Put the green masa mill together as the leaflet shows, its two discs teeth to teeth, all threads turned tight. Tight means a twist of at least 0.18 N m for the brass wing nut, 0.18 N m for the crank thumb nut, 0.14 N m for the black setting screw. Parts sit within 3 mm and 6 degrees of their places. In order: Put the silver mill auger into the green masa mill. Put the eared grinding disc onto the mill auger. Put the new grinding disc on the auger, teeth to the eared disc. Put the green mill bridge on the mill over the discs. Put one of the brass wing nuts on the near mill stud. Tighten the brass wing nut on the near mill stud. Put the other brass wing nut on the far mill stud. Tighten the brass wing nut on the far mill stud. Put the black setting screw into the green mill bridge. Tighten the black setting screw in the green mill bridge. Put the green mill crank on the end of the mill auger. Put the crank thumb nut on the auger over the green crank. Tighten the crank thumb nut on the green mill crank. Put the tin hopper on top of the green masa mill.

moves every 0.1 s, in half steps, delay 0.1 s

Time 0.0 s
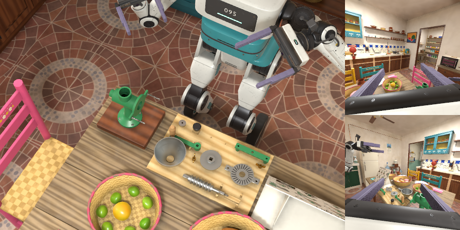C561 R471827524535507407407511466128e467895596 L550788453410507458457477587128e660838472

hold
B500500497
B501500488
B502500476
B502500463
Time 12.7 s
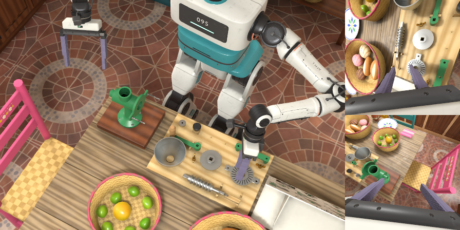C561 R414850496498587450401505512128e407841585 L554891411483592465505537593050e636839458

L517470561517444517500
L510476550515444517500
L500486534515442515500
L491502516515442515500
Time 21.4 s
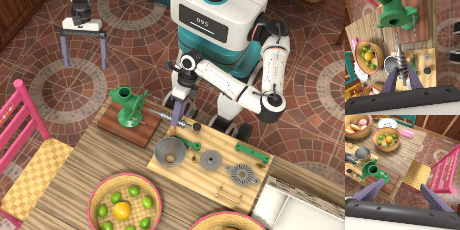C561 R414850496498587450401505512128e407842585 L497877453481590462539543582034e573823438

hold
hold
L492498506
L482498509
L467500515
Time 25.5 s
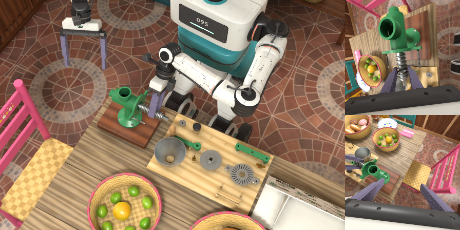C561 R414850496498587450401505512128e407842585 L476878463477590464540542581034e553824444

L496496504
L496496504
L496498502
L496498502
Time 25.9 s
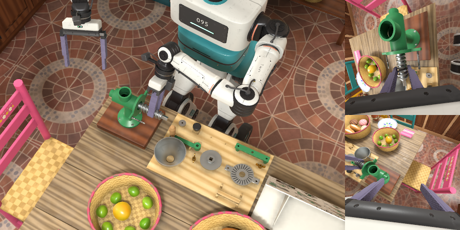C561 R414850496498587450401505512128e407842585 L476878463477590464540543581034e552824444

L498496504
L498494504
L496494504
L496496502
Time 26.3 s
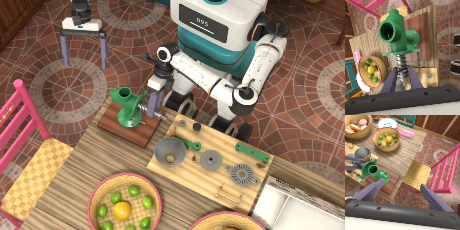C561 R414850496498587450401505512128e407842585 L475878463477590464540543581034e551824445

L496498502
L496498504
L496496504
hold
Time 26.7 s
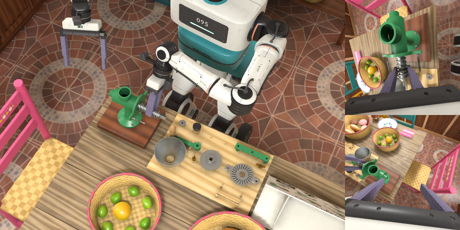C561 R414850496498587450401505512128e407842585 L474878464477590464540543581034e550824445

hold
hold
L490496508
L477496513
L471496515
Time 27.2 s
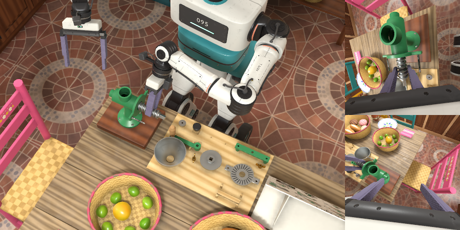C561 R414850496498587450401505512128e407842585 L473878464477590464540542581034e549823446

L471496515
L477498513
L486498509
L494498504
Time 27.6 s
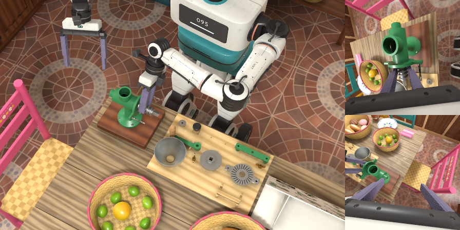C561 R414850496498587450401505512128e407842585 L467878467477590464540543581034e544823449

L498498502
hold
hold
L500502500500500500516
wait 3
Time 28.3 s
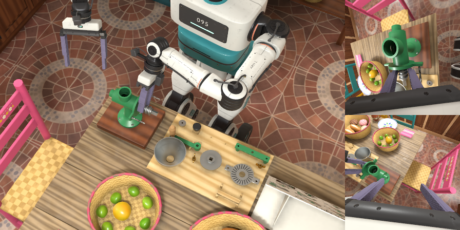C561 R414850496498587450401505512128e407842585 L466878468477590464540543581042e543823449

L500500500
hold
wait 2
L523500489500500498500
L545500478498500498500
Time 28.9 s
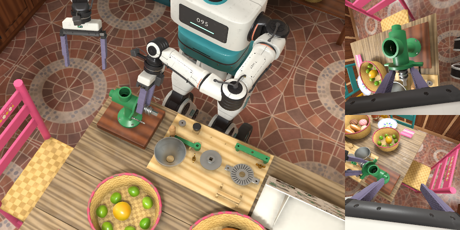C561 R414850496498587450401505512128e407842585 L466878468477590464540543581050e543823449

L564500467498498496500
L574500461498498496460
L566498467498498496460
L551500474498498496460
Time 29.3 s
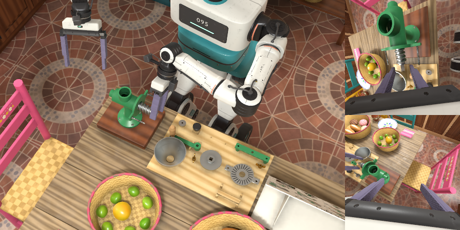C561 R414850496498587450401505512128e407842585 L481878460479590462540543581050e554823443

L529500485500500498460
L510502494500500498475
hold
L496500502
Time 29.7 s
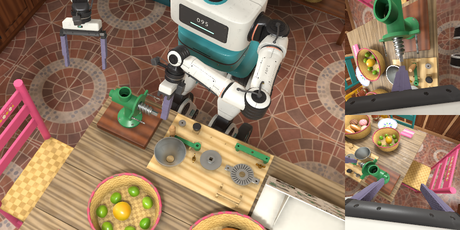C561 R414850496498587450401505512128e407842585 L486878458481590462541543581000e561823441

L486498507
L473500513
L469500517
L469500517
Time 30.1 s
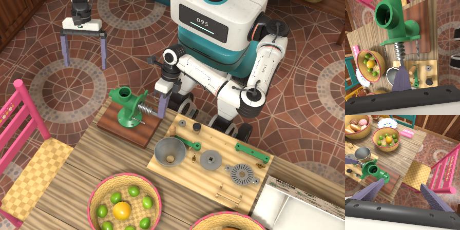C561 R414850496498587450401505512128e407842585 L482878460481590462541543581000e557823442

L467500519
L467500517
L467500517
L469500515
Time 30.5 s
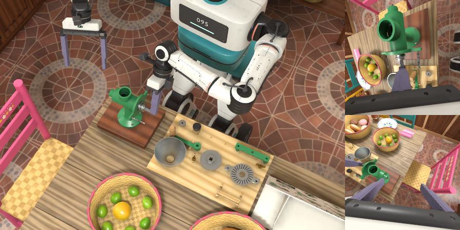C561 R414850496498587450401505512128e407842585 L475878463482591462541543581000e550822445

L475500513
L482500509
L488500505
L492500504
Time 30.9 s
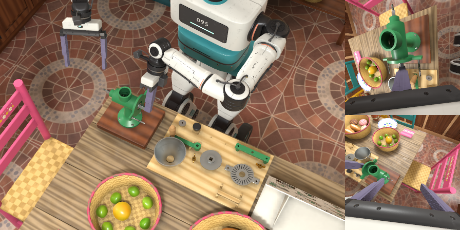C561 R414850496498587450401505512128e407842585 L470878466481590462541543581000e545822448

hold
hold
hold
L508496496
L518492491500500500540
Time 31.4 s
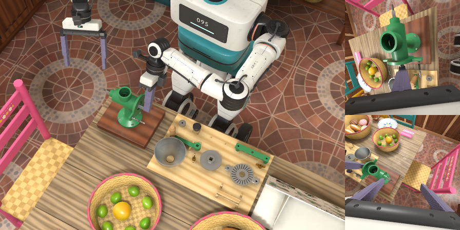C561 R414850496498587450401505512128e407842585 L470878466481590462541543581000e544822449

L537492480502498500540
L551494470506494502540
L568504463510486502540
L578516455512480501540
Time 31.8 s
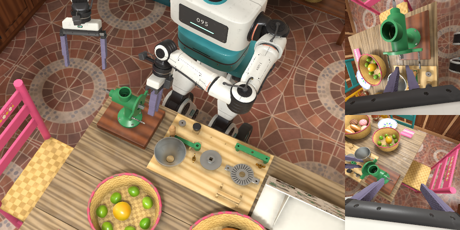C561 R414850496498587450401505512128e407842585 L477876462481591463539542582034e552822445

L584524452514478501540
L586528450516476503525
L586530448516474501500
L586530446516474501500
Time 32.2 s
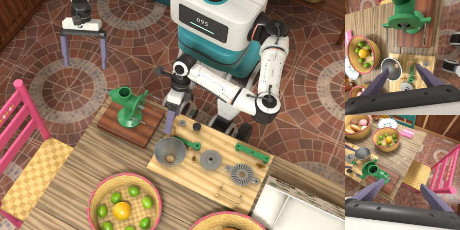C561 R414850496498587450401505512128e407842585 L495881452484594470524533591097e572827438

L586530446516472499500
L588530446516472499500
L589530444516472499500
L587530444514474499500
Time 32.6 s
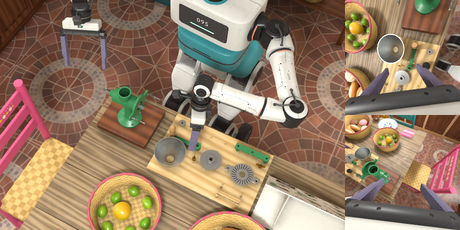C561 R414850496498587450401505512128e407842585 L514888440489597479504521598097e595832438

L586530446514474497500
L588528446514472497500
L590528448514472497500
L592526452512472495500
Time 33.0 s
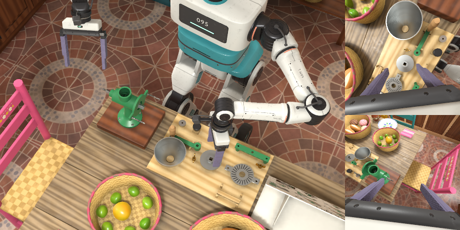C561 R414850496498587450401505512128e407842585 L534894428494599489484510598097e613834443

L590524454512472495500
L584524460512474495500e541492522
L563518469508482496500
L541510480504488496500
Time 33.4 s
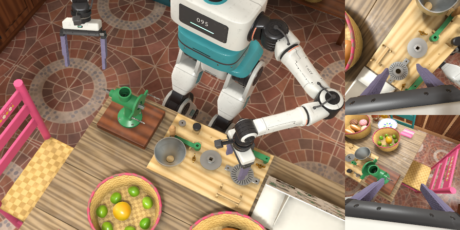C561 R414850496498587450401505512128e407842585 L554900418498600498464501593097e624834448

L520506491
hold
L500500500
hold
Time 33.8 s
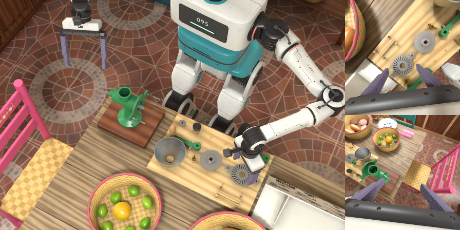C561 R414850496498587450401505512128e407842585 L559901416500600500459499591097e626834450

hold
L500510500
L500520500
L502534500
L502542500
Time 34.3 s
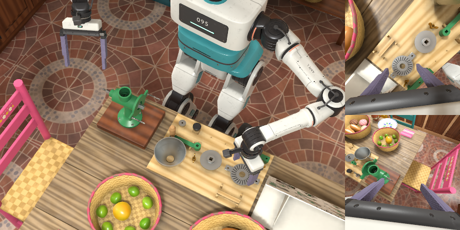C561 R414850496498587450401505512128e407841585 L559903416500600500459500591097e626834450

L502540500
L502534500
L500524500
L500514500
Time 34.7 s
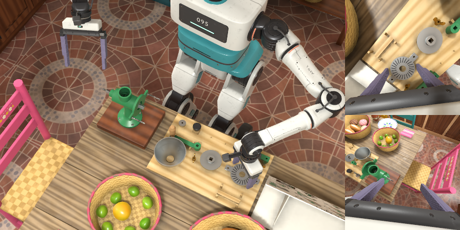C561 R414850496498587450401505512128e407841585 L560912416500600500459500591097e626836450

L500506500
hold
hold
L500500500500498500460
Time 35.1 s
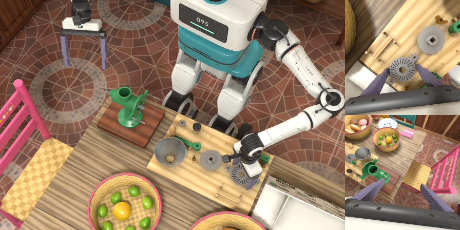C561 R414850496498587450401505512128e407841585 L560914416500600500459500591097e626837450

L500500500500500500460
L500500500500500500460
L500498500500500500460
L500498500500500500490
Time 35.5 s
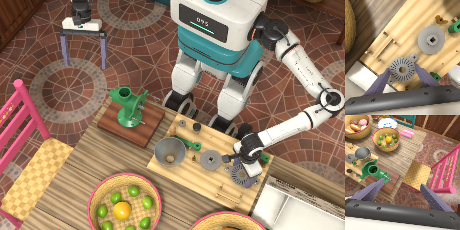C561 R414850496498587450401505512128e407841585 L560914416500600500459500591086e626837450

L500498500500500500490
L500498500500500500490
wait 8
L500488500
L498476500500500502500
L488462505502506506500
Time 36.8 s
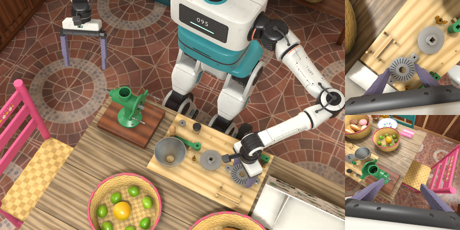C561 R414850496498587450401505512128e407841585 L560912416500600500459500591086e626837450

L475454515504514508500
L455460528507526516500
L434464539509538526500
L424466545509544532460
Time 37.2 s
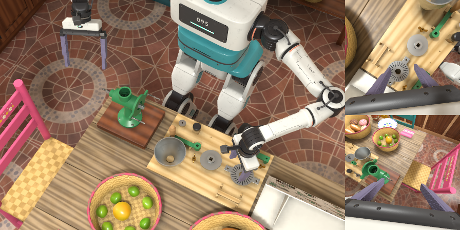C561 R414850496498587450401505512128e407841585 L552903420490599505473493596076e627835450

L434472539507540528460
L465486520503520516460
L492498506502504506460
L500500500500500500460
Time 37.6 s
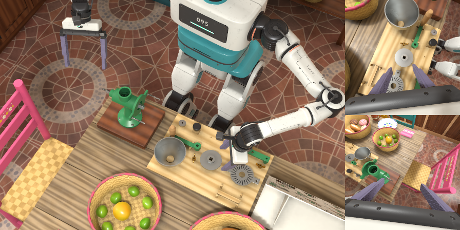C561 R414850496498587450401505512128e407841585 L541899426476596512497487599060e626836449

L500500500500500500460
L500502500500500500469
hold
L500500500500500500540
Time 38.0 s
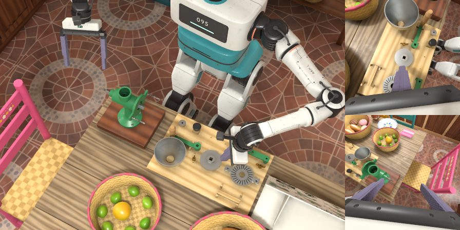C561 R414850496498587450401505512128e407841585 L541899426476596512497487599000e626836450

L506500496500496498540
L514502491498490494540
L533504483497482486540
L551508474497472478540
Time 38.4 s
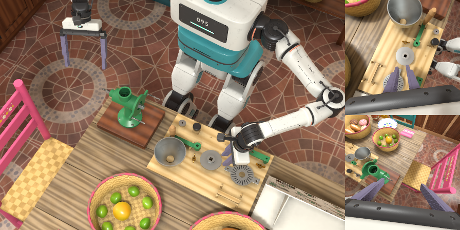C561 R414850496498587450401505512128e407841585 L543899425478597510491488599036e626835450

L562508467495466476540
L564508463491464476534
L551506468493470478500
L533504477495480486500
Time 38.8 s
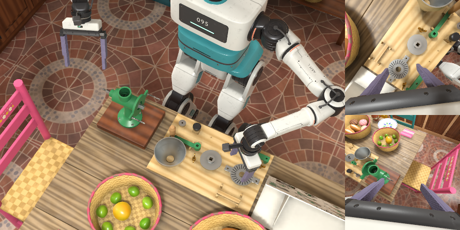C561 R414850496498587450401505512128e407841585 L557901418494600502465496594098e627835450

L517502487496490492500
L506502494498496496500
hold
hold
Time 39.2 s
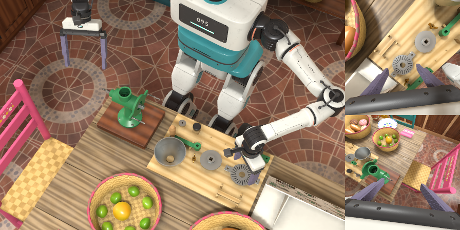C561 R414850496498587450401505512128e407841585 L560901415500600500459500591098e627834450

L500500502
hold
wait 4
L500502498
hold
